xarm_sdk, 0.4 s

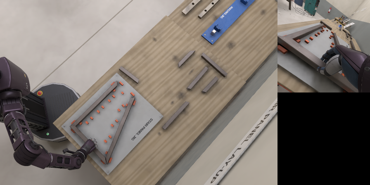R 361 -421 899, -5 17 -98, 85 53 4, 20, tips 14 22 104, 18 55 106, 3 54 105, -11 54 102, -23 52 91. Base. Camera 623 -559 2347, 7 24 -97, 96 -28 0
arm.set_servo_cartesian([360.7, -421.4, 898.6, 177.5, -9.7, 122.6])
arm.set_gripper_position(207)
arm.move_thumb(13.6, 22.2, 104.4)
arm.move_index(18.0, 54.5, 105.6)
arm.move_middle(3.3, 54.4, 105.5)
arm.move_ring(-10.5, 54.2, 102.2)
arm.move_little(-23.5, 52.1, 91.4)
base.move(0.0, 0.0, 0.0)

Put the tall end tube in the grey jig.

arm.set_servo_cartesian([360.9, -420.4, 892.3, 177.5, -9.7, 122.6])
arm.set_gripper_position(49)
arm.move_thumb(14.3, 44.1, 96.5)
arm.move_index(17.1, 41.6, 101.4)
arm.move_middle(3.6, 48.6, 102.8)
arm.move_ring(-10.8, 51.9, 101.6)
arm.move_little(-23.5, 52.0, 91.4)
base.move(-0.1, 0.0, 0.0)
